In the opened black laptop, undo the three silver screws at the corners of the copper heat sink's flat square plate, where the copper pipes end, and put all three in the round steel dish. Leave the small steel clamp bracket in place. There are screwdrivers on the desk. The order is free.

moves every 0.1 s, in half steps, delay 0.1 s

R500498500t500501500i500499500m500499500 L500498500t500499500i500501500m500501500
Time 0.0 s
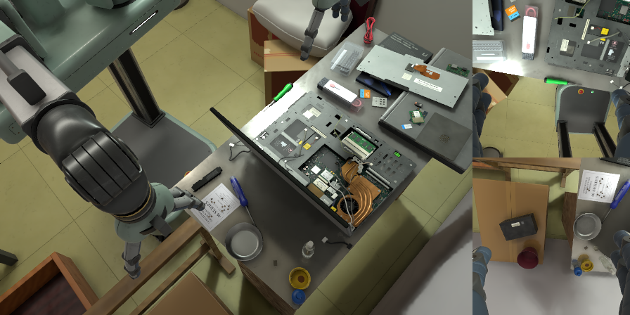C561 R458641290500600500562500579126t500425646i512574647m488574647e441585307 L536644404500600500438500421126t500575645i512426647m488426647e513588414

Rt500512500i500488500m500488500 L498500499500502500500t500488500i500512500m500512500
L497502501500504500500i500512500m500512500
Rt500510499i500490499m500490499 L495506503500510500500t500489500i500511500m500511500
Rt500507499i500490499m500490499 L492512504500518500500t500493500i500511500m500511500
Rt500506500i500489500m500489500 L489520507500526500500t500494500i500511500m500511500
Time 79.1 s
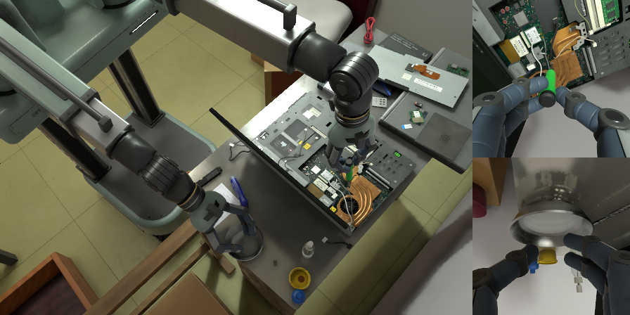C561 R486698304561571465549501587026t500478646i512521646m488521647e429646339 L546674338514598488599485495006t500511645i512489646m488487646e518613361

L495500503515606486500
L497500501509560492500
hold
hold
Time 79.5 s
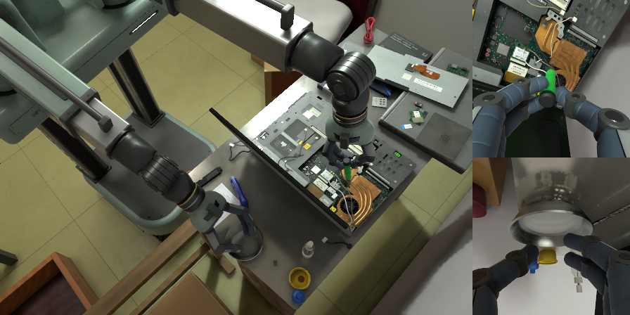C561 R486697304561571465549501587026t500478646i512521646m488521647e429646339 L545674338514598488590482460006t500511645i512489646m488487646e518613362

hold
hold
L503502499494462504500
L503504499489422509500
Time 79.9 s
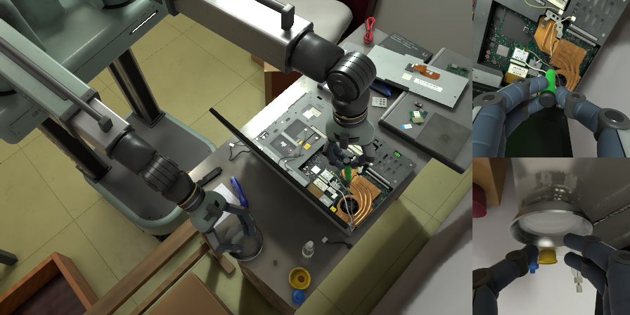C561 R486698304561571465549501587026t500478646i512521646m488521647e429646339 L546674338514598488591482463006t500511645i512489646m488487646e518613362

L505504497482384515500
L505504497479362519500
L507504498477350520500
L508504501477346520500
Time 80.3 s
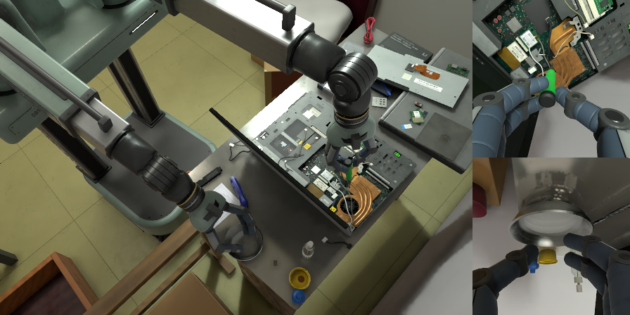C561 R486697304561571465549501587026t500478646i512521646m488521647e429646339 L546674337514598488594490532006t500511645i512489646m488487646e519613361

L508504502477344520500
L508504502477344520500
L505504504477342520500
L504504506477342520500
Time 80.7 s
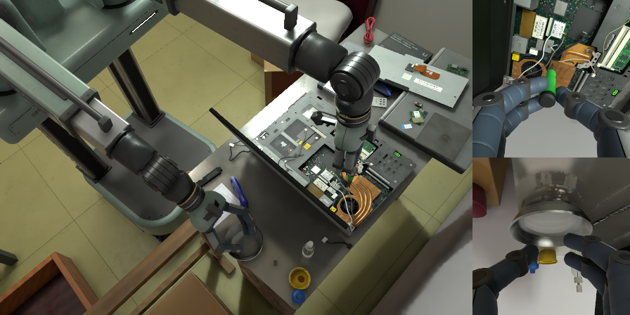C561 R486697304561571465549501587026t500478646i512521646m488521647e429646339 L547674338515598488524508597006t500511645i512489646m488487646e519613361

L504506508477342520500
L504506508477344520500
L502506507477344520500
L500506506476344522500
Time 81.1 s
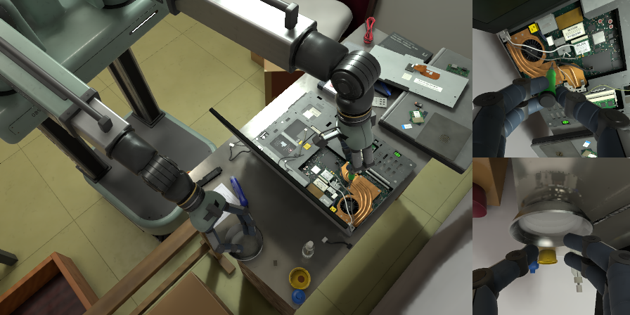C561 R486697304561571465549501587026t500478646i512521646m488521647e429646339 L548674339515598488450518585006t500511645i512489646m488487646e520613362

L498506506476342522500
L496506505477342520500
L494506504477342520500
L495506503477344520500
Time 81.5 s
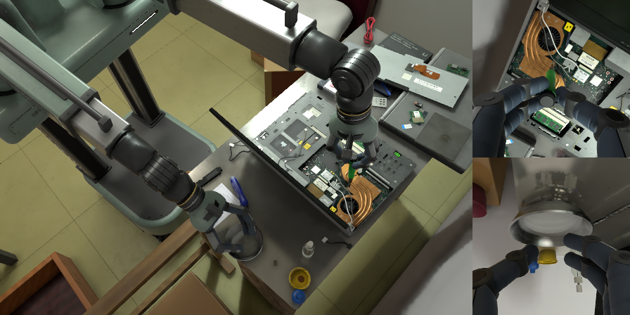C561 R486697304561571465549501587026t500478646i512521646m488521647e429646339 L547674340515598488402516512006t500511645i512489646m488487646e519614363

L495506503477344520500
L494506500477344520500
L494506498477342520500
L495506496477342520500
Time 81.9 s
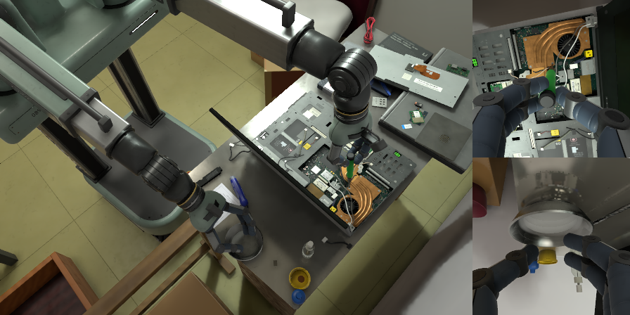C561 R486697304561571465549501587026t500478646i512521646m488521647e429646339 L546674340515598488428502431006t500511645i512489646m488487646e518614363

L496506494477342520500
L497506495477344520500
L498504493477344520500
L500504494477352520500
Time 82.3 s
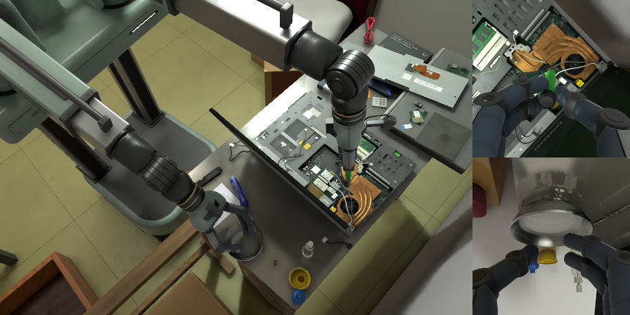C561 R486697304561571465549501587026t500478646i512521646m488521647e429646339 L545674339515598488508486401006t500511645i512489646m488487646e518614363

L500504494483392513500
L501504496491438508500
L501504498497476503500
hold
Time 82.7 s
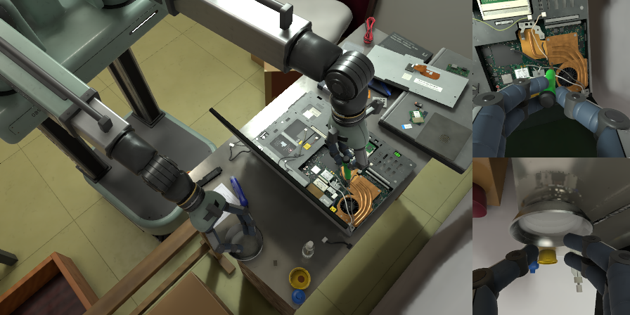C561 R486697304561571465549501587026t500478646i512521646m488521647e429646339 L545674338515598488553482417006t500511645i512489646m488487646e517614362

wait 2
L500502500
L500500500
L500498500
hold
L500498500
L500496500t500487495i500509496m500511496
